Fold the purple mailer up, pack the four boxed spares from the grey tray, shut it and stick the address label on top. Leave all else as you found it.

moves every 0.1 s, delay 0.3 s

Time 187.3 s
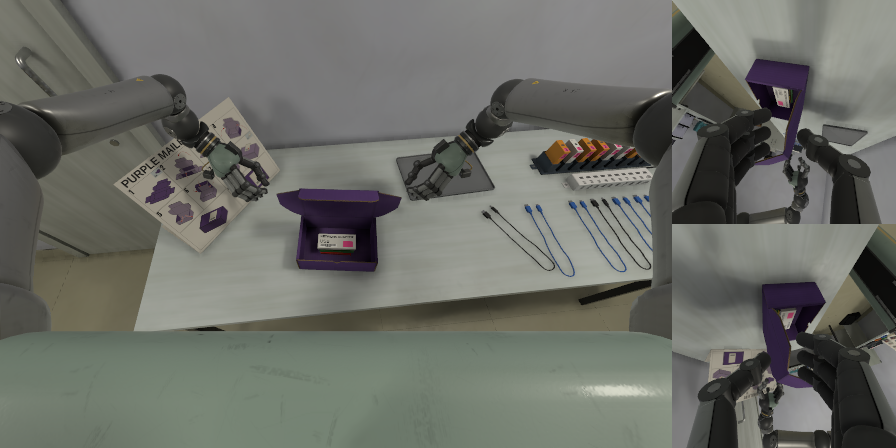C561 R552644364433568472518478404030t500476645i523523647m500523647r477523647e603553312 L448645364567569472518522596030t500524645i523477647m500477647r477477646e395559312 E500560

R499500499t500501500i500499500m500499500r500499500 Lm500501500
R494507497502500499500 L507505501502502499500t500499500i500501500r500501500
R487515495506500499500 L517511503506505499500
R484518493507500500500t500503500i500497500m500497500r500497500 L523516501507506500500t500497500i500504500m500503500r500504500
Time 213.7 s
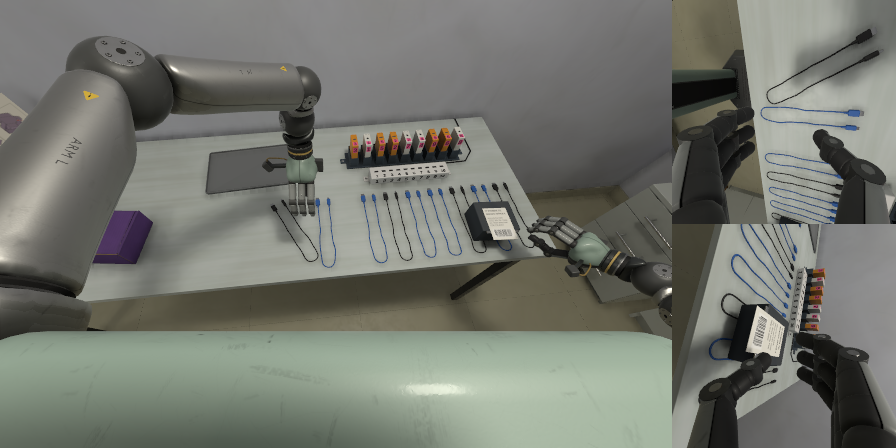C560 R639663338445543572474409533028t500476645i523522647m500523646r477522646e638573257 L477651357499596473502527596068t500543645i523458647m500458647r477458647e433548326 E500560

hold
hold
hold
hold
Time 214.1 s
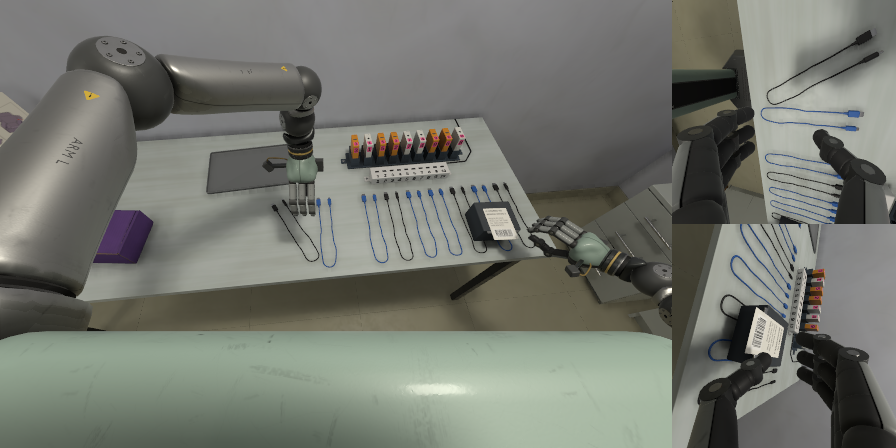C560 R639663338445543572474410534028t500476645i523522647m500523646r477522646e638573256 L478652357499596473502527596068t500543645i523458647m500458647r477458647e434548326 E500560

R498512497
R498526495
R496532494
R496530495t500502500i500497500m500499500r500499500
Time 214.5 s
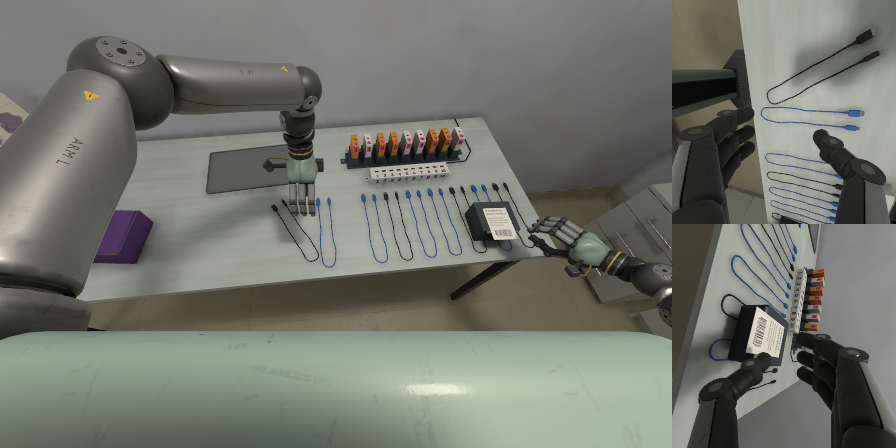C560 R639664338445543572474409533028t500476645i523522647m500523646r477522646e637576257 L478652357499596473502527596068t500543645i523458647m500458647r477458647e434548326 E500560

R491523501501501500500t500501499i500498499m500500501r500500501
R487513510t500505499i500497499m500498500r500498500
R485505516t500501500i500498500m500499500r500499500e492506512
R487501515t500504501i500496501m500496500r500496500e496499513
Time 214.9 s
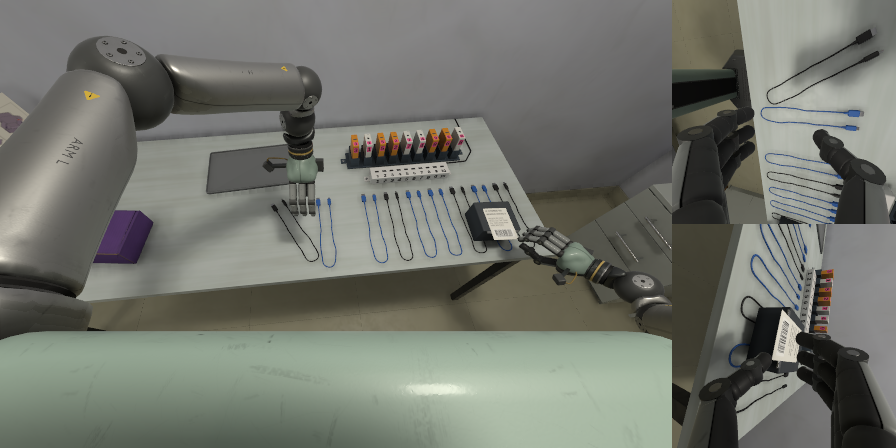C560 R638678336444543571474410534028t500477645i523521647m500522646r477521646e628595257 L477652357499596473502527596068t500543645i523458647m500458647r477458647e434548326 E500560

R491499510t500504500i500496500m500495500r500495500e499498509
Rt500504500i500496500m500495500r500495500e500498503
Rt500502499i500498499m500499499r500499499
Rt500505498i500496499m500498499r500498499
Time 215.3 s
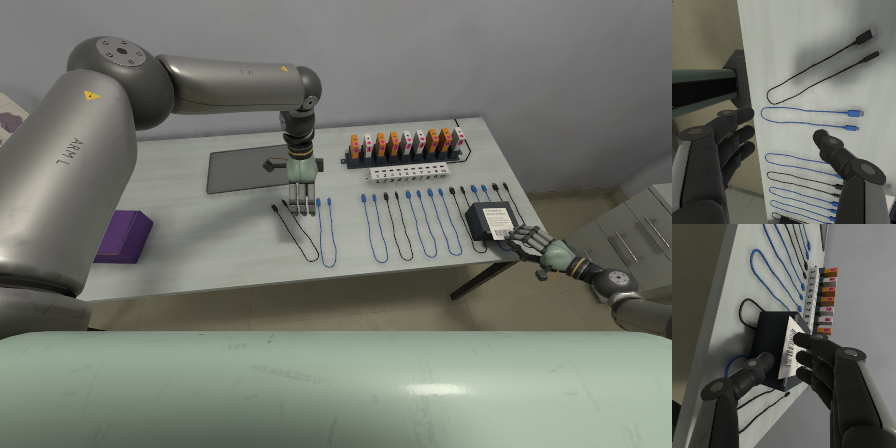C560 R633680343445542572474409533023t500480645i523518647m500520647r477519647e627595261 L478652357499596473502527596068t500543645i523458647m500458647r477458647e434548326 E500560

Rt500502500i500497500m500497500r500497500
Rt500503501m500496501
Rt500502501r500497500
Rt500501500i500499500m500499500r500499500
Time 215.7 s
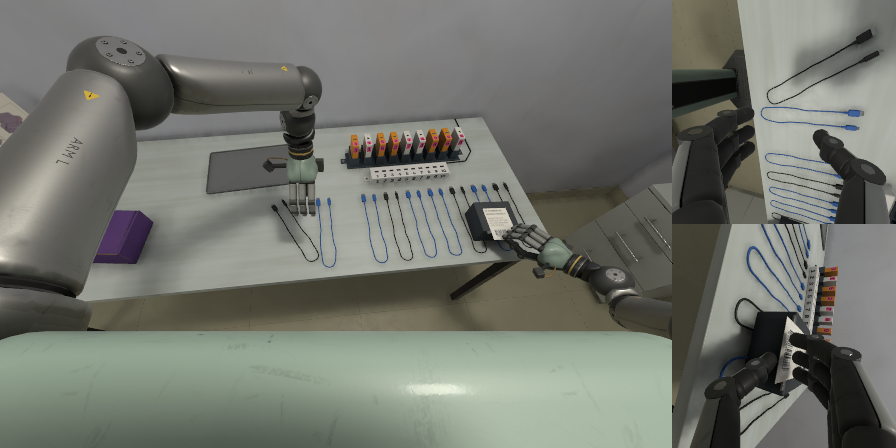C560 R633680343445542572474409533015t500484644i523514646m500517646r477516646e627595261 L478651357499596473502527596068t500543645i523458647m500458647r477458647e434548326 E500560

Rt500505498i500496499m500498499r500497499
Rt500502500i500498500m500497500r500498500
Rt500501500i500499500m500499500r500501500
Rt500503500i500499500m500498500r500499500
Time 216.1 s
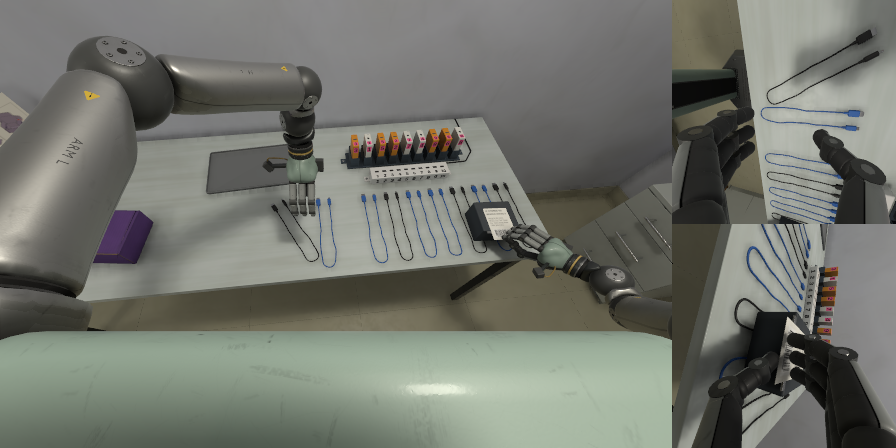C560 R633680343445542572474409533010t500486644i523512646m500513647r477513646e627595261 L478652357499596473502527596068t500543645i523458647m500458647r477458647e434548326 E500560

Rt500501501i500499500m500498500r500498501
Rt500501500r500499500
Rt500503498i500497499m500497499r500498499
Rt500502500i500498500m500497500r500498500
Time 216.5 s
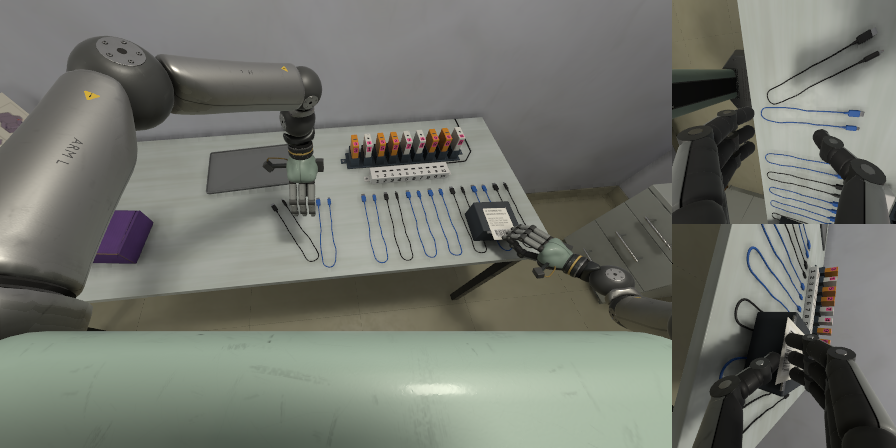C560 R633680343445542572474409533005t500489644i523510646m500511647r477512646e627595261 L478652357499596473502527596068t500543645i523458647m500458647r477458647e434548326 E500560

Rt500503500i500496500m500495500r500496500
Rt500498501i500501500
Ri500501500m500501500r500495500
Rt500501500i500499500m500499499r500501500
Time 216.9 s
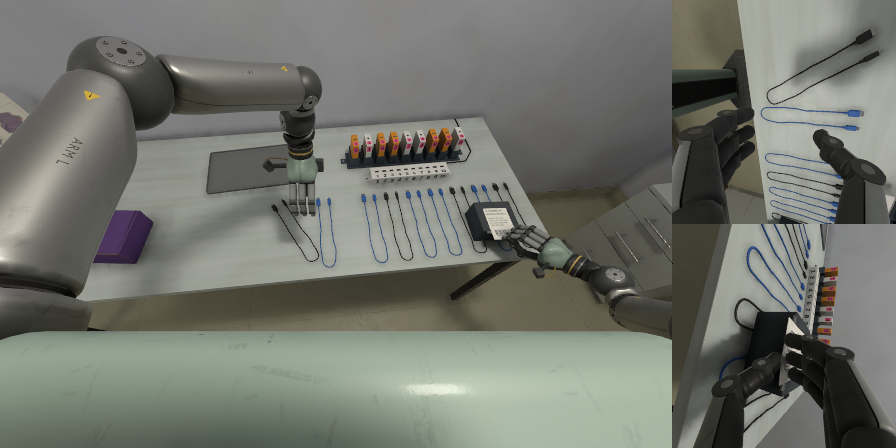C560 R633680343445542572474409533001t500490644i523509647m500509647r477509646e627595261 L478652357499596473502527596068t500543645i523458647m500458647r477458647e434548326 E500560

Rt500505498i500497499m500498499r500500499
Rt500509497i500495499m500495499r500498499
Rt500509496i500495498m500494498r500497498
Rt500508497
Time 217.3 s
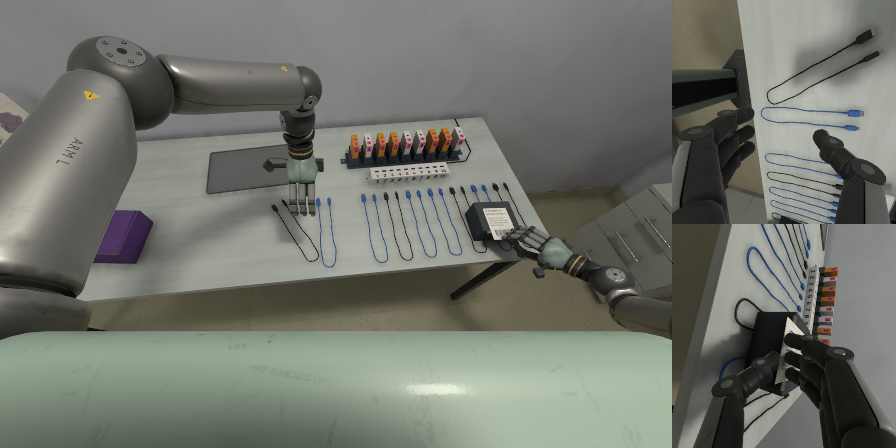C560 R633680343445542572474409533001t500489645i523509647m500508647r477508646e627595261 L478652357499596473502527596068t500543645i523458647m500458647r477458647e434548326 E500560

Rr500497499
hold
Rr500498500
hold
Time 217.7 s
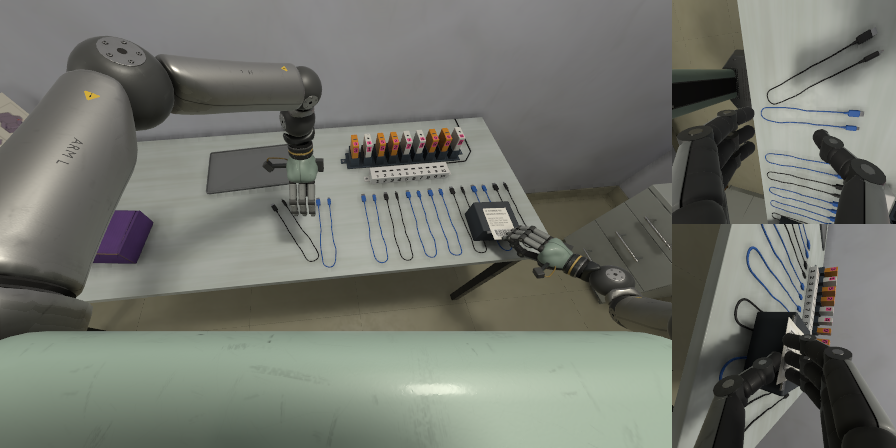C560 R633680343445542572474409533000t500491644i523508646m500507647r477506646e627595261 L478652357499596473502527596068t500543645i523458647m500458647r477458647e434548326 E500560

R498498499 L495499499
R498496498 L474500500
R498493497 L450502501
R498489496 L440503502
R498486493 L439502501
R500483489r500499499e512477500 L440501501
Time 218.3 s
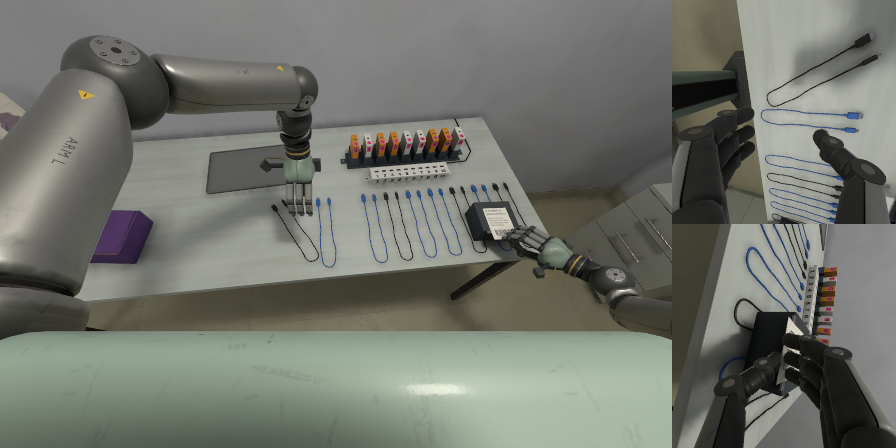C560 R632679343445542572474409533000t500491644i523507646m500507647r477506646e628592261 L466652358499596473502527596068t500543645i523458647m500458647r477458647e425548325 E500560

R501479489t500504498m500494497 L441502501
R501475489 L441502502
R500472490t500503499i500499500m500495498r500499500 L441502502
R503469493502500502500t500501499m500498499r500500501 L439502502
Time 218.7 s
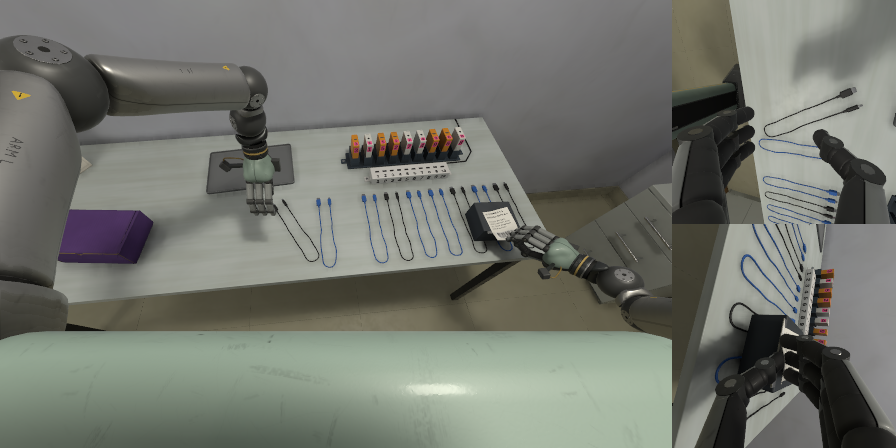C560 R633674340445542572474409533000t500493644i523504645m500507647r477505645e635581260 L444653359500596473502527596068t500543645i523458647m500458647r477458647e411546321 E500560

R504467497504500504500t500499500i500501500m500501500r500501500 L439502502e486501494
R499466498506499505500 L439502503e490504495
R488469499506500504500i500501500m500499500 L445502502e492510496
R466479498504500503500i500501500m500499500 L464502500
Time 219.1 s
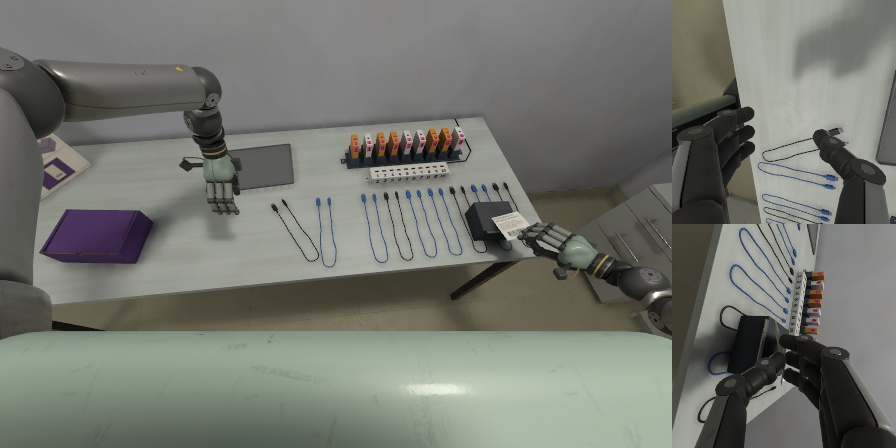C560 R635660337444538574477408531000t500493644i523504645m500508647r477504645e640570255 L415654361500596473502527596068t500543645i523458647m500458647r477458647e401547317 E500560

R445489497502500502500t500498500i500503500m500502500r500503500e506480480 L488500499
R436496496t500494500i500506500m500507499r500506500
R436498496500500500500t500491501i500507501m500507500r500507501 L500499498
R436499497t500491501i500506501m500505500
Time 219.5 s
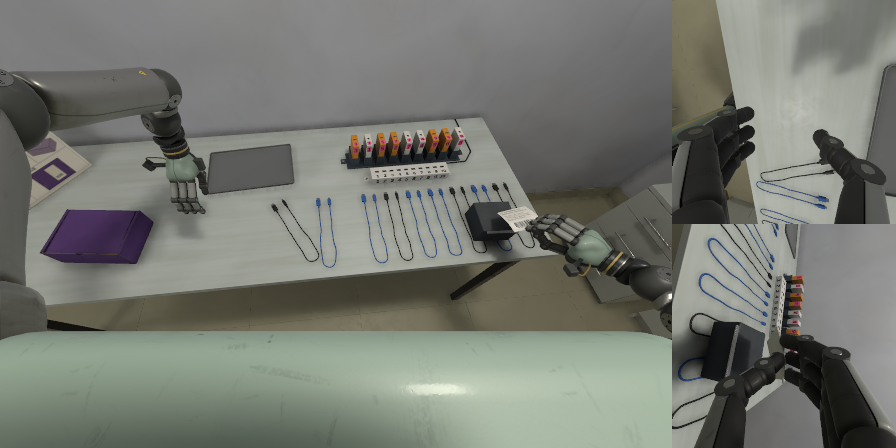C560 R625651337443531576481405525000t500492644i523505645m500508647r477505645e643561248 L400655362500596473502527596068t500543645i523458647m500458647r477458647e398549316 E500560

R436500497t500492501i500504501r500504501
R436500497500500500500t500494501i500503501r500503501
R436500496r500502501
R437500496
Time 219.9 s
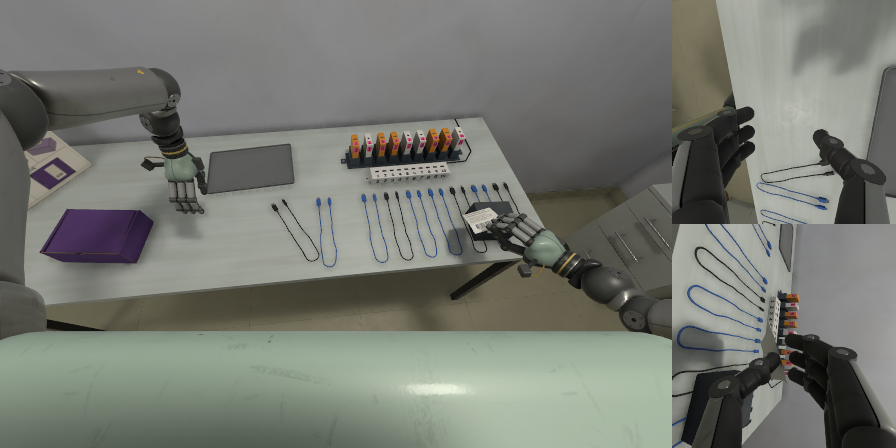C560 R597651336443531576482405525012t500484644i523512645m500514646r477512645e643560247 L400655362500596473502527596068t500543645i523458647m500458647r477458647e398549316 E500560

R436499496500501500500t500499500e492519526
R436499497t500501500
R437499498t500502500
R436500496t500503500
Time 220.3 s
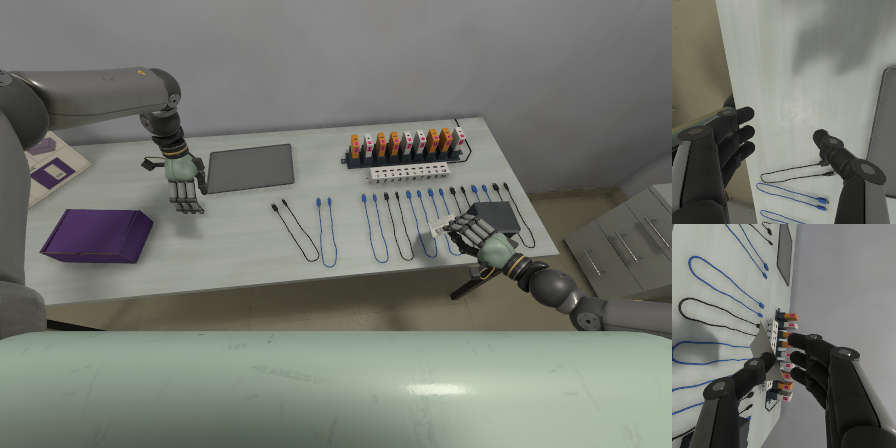C560 R565651334444531577482405525017t500480645i523514646m500514647r477514646e641567255 L400655362500596473502527596068t500543645i523458647m500458647r477458647e398549316 E500560

R436500496t500503500
R438500496t500503500e472536532
R437500496500501500500e467538532
R437499497t500502500e461540529
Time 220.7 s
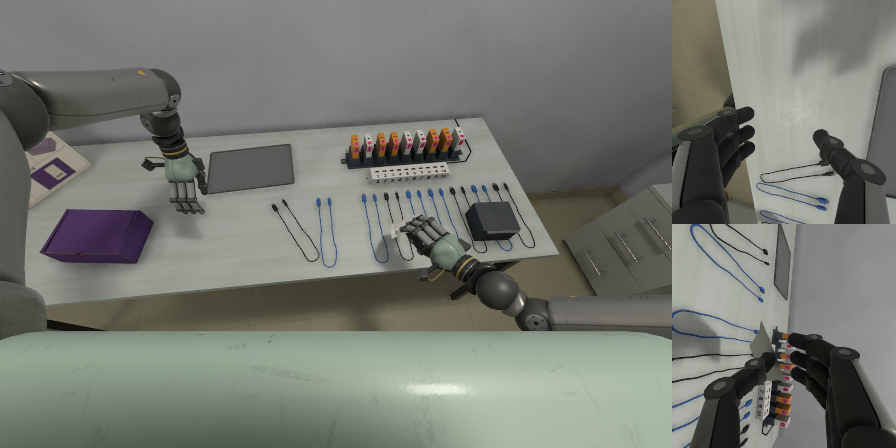C560 R541651334444531577482405525015t500482645i523514646m500515647r477514646e633581267 L400655362500596473502527596068t500543645i523458647m500458647r477458647e398549316 E500560

R437500496e457539525
R436500497e452538522
R437500496e449536518
R438499496500501500500e446533514
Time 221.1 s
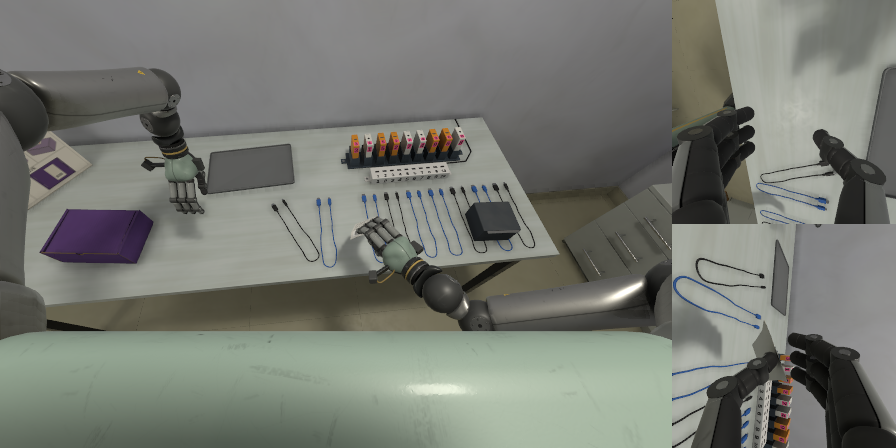C560 R513651333445531578482405525013t500484645i523514646m500515647r477514646e617598279 L400655362500596473502527596068t500543645i523458647m500458647r477458647e398549316 E500560

R437499496e443530511
R436500496e441526508
R438499497e441522505
R438499496e439518502
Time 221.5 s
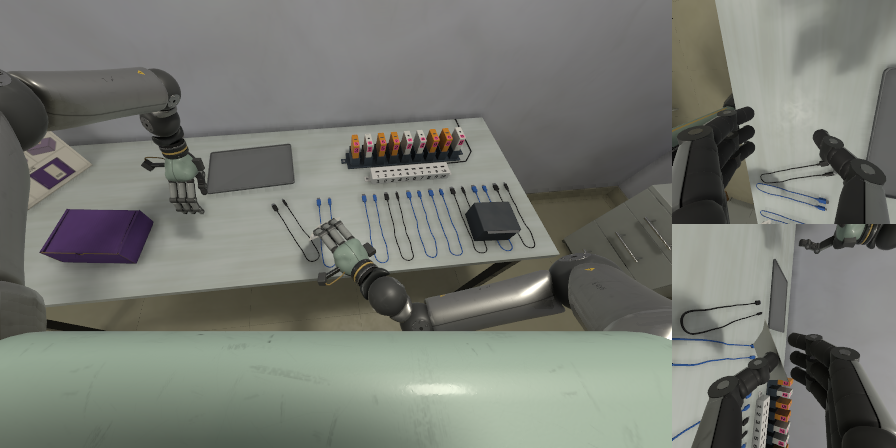C560 R485652332445531578483405525012t500485645i523514646m500515647r477514647e593613286 L400655362500596473502527596068t500543645i523458647m500458647r477458647e398549316 E500560

R438499496e439513499
R438499496500501500500t500499500e439509496
R438499496e438505494
R437499496e439501491
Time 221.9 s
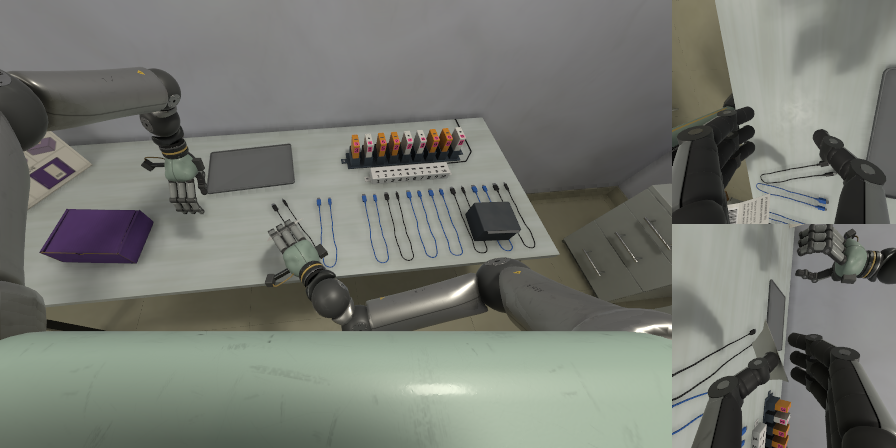C560 R457652331446531578483405525012t500485645i523514646m500515647r477514646e567621286 L400655362500596473502527596068t500543645i523458647m500458647r477458647e399549316 E500560

R443499497e445498489
R465499497
R490499498
hold
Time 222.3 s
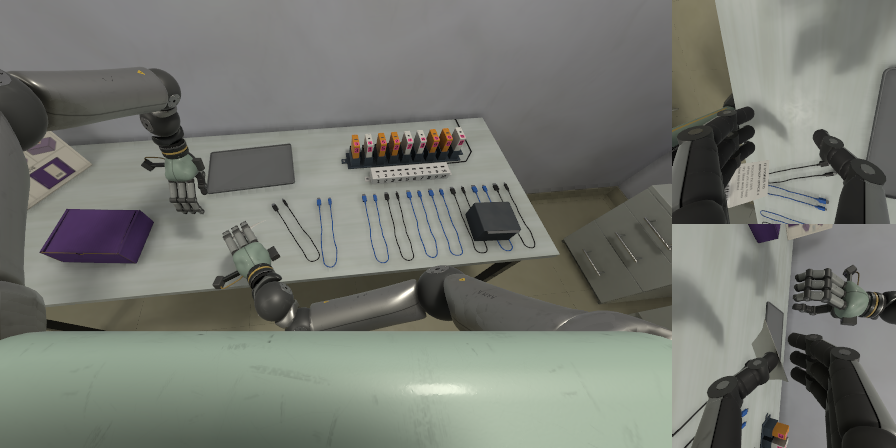C560 R430652330447531579483405525013t500484645i523514646m500515647r477514647e540623282 L400655362500596473502527596068t500543645i523458647m500458647r477458647e399549316 E500560

R503499499500500500500
hold
hold
R501499499
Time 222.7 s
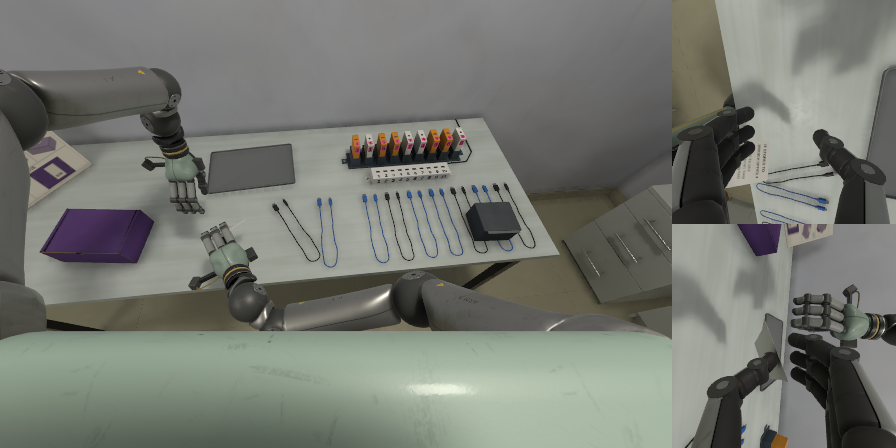C560 R424652330447531579483405526013t500484645i523514646m500515647r477514647e538622281 L400655362500596473502527596068t500543645i523458647m500458647r477458647e399549316 E500560

hold
hold
Rt500500499e499496506
R501499499e497490515
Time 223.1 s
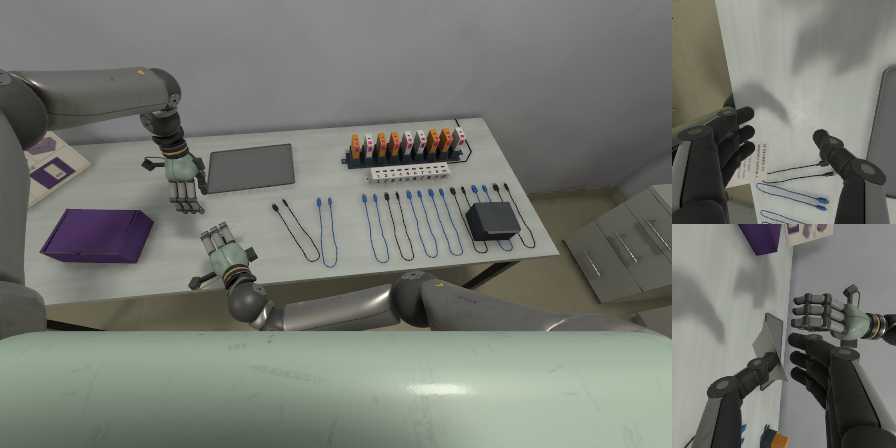C560 R424652330447531579482405526013t500484645i523514646m500515647r477514647e538622281 L400655362500596473502527596068t500543645i523458647m500458647r477458647e399549316 E500560

Re496486520
Re495484521
R501499499e495485519
Re497490511
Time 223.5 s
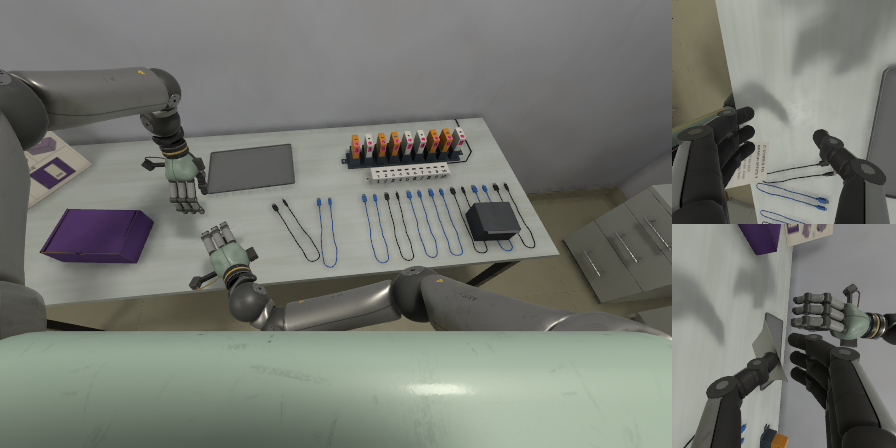C560 R424652330447531579483405525013t500484644i523514646m500515647r477514647e537619287 L400655362500596473502527596068t500543645i523458647m500458647r477458647e399549316 E500560

Rt500500501
hold
hold
hold
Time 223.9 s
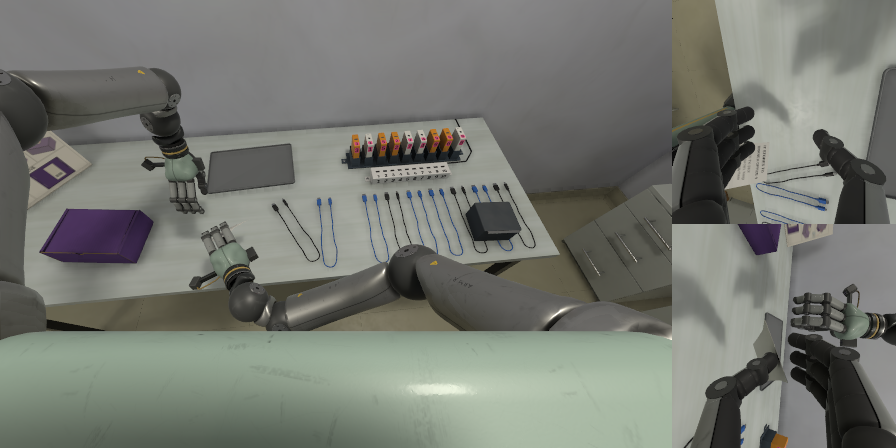C560 R424652330447531579483405525013t500484644i523514646m500515647r477514647e535614291 L400655362500596473502527596068t500543645i523458647m500458647r477458647e399549316 E500560

Rt500501500 B500501500
B500503500
B501505500
B501506500
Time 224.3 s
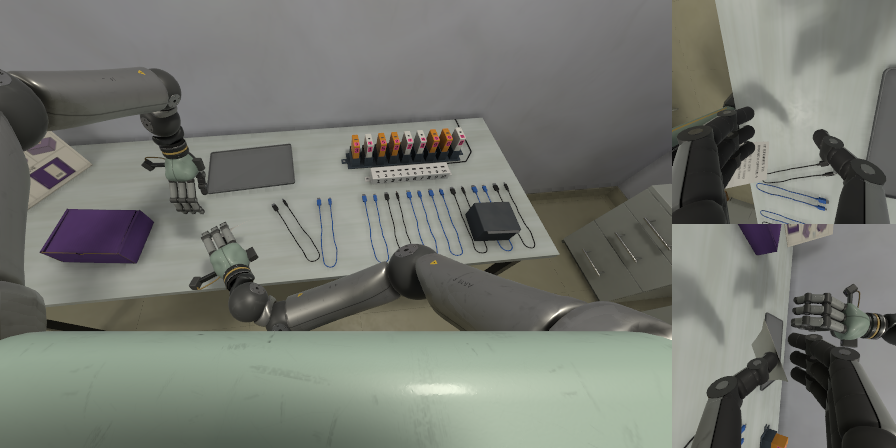C560 R424652330447531579483405526013t500484645i523514646m500515647r477514647e535615291 L400655362500596473502527596068t500543645i523458647m500458647r477458647e399549316 E500560

B501507500
B501508500
B501509500
B501510500
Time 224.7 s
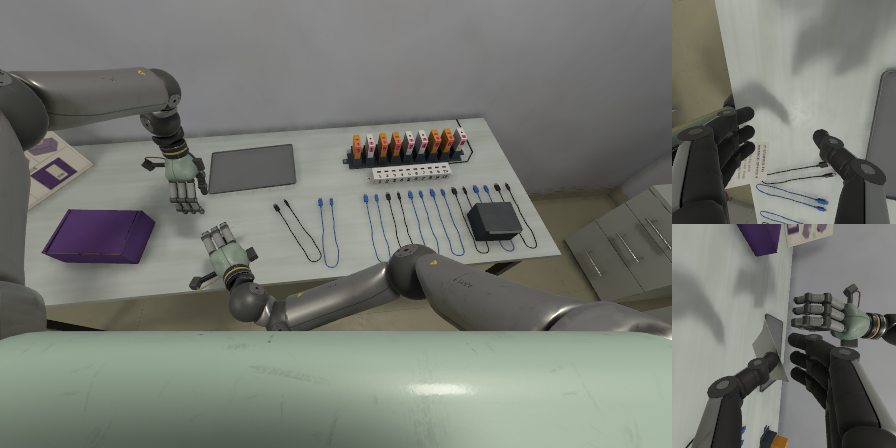C560 R424652330447531579483405526012t500485645i523514646m500515647r477514647e535615291 L400656362500596473502527596068t500543645i523458647m500458647r477458647e399549316 E500560

B501510500
B501510500
Rt500499500 B501510500
B501510500
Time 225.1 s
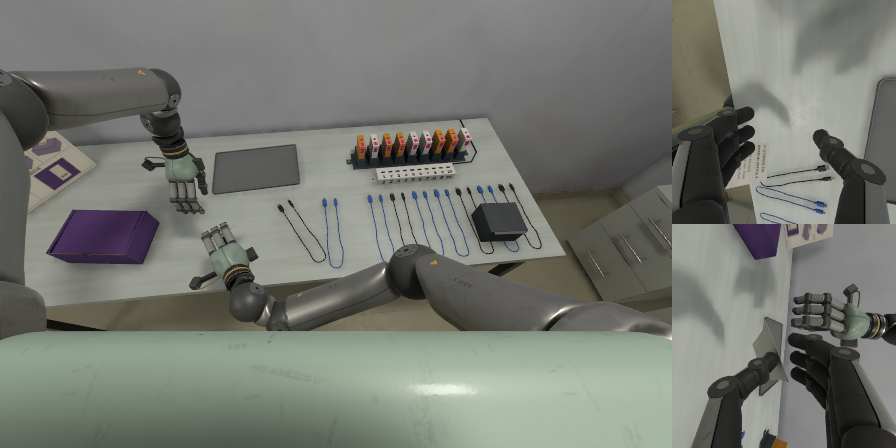C560 R424652330447531579483405526012t500485645i523514646m500515647r477514647e535615291 L400656362500596473502527596068t500543645i523458647m500458647r477458647e399549316 E500560

B501509500
B501508500
B501507500
B501507500
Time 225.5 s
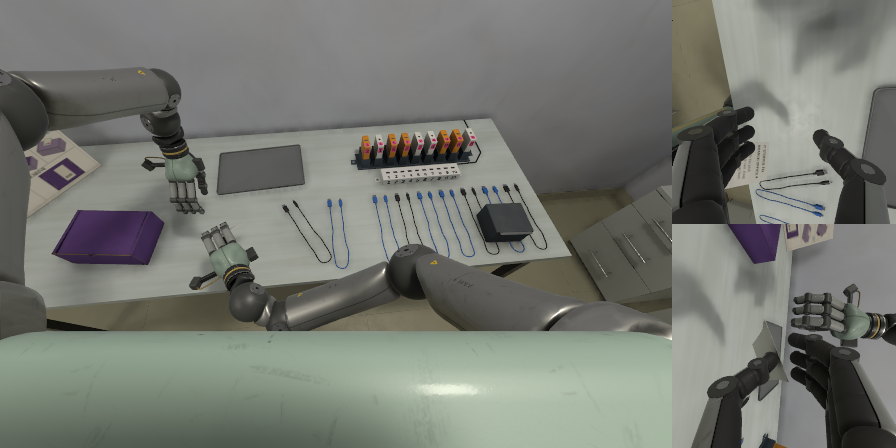C560 R424652330447531579483405526013t500484645i523514646m500515647r477514647e535615291 L400656362500596473502527596068t500543645i523458647m500458647r477458647e399549316 E500560

B500505500
B500503500
hold
B500501500
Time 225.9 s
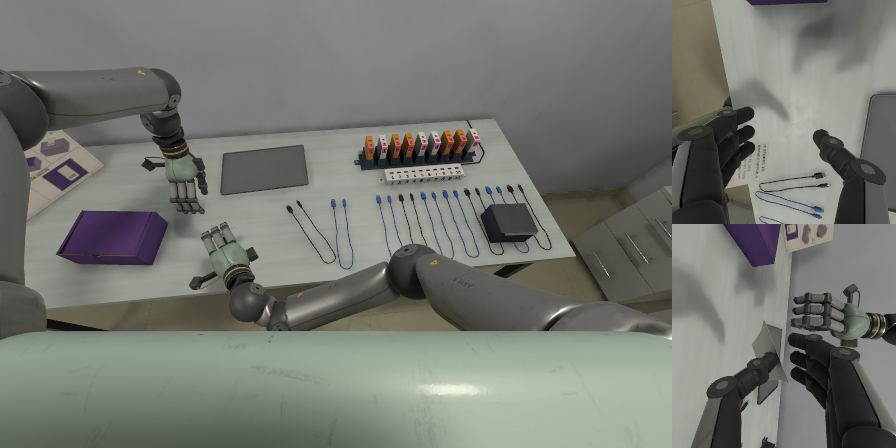C560 R424652330447531579483405526013t500484645i523514646m500515647r477514647e536615291 L400656362500596473502527596068t500543645i523458647m500458647r477458647e399549316 E500560

Rt500501500 B500502500
B501503500
B501504500
B501506500
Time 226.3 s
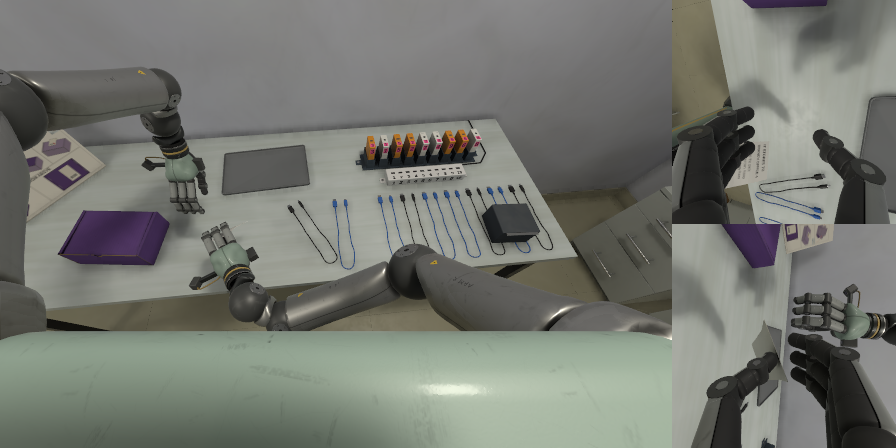C560 R424652330447531579483405526013t500484645i523514646m500515647r477514647e535615292 L400655362500596473502527596068t500543645i523458647m500458647r477458647e399549316 E500560

B501507500
B501508500
B501509500
B501510500
